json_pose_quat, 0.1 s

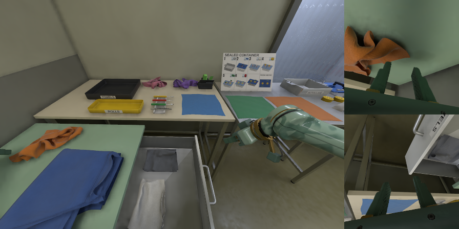R 471 -303 918, 49 20 -85, -37 93 0, 44. L 573 680 859, 56 13 -82, -21 98 1, 40. Base. Head -8 38. Camera 190 -12 1294, 78 -11 -62, -14 -99 0
{"right": {"position": [0.471, -0.303, 0.918], "rotation": [0.272, -0.178, 0.944, 0.053], "gripper": 0.044}, "left": {"position": [0.573, 0.680, 0.859], "rotation": [0.297, -0.098, 0.949, 0.036], "gripper": 0.040}, "base": [0.000, 0.000, 0.000], "head": [-0.140, 0.664]}

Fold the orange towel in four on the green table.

{"left": {"position": [0.580, 0.684, 0.853], "rotation": [0.292, -0.098, 0.951, 0.037]}}
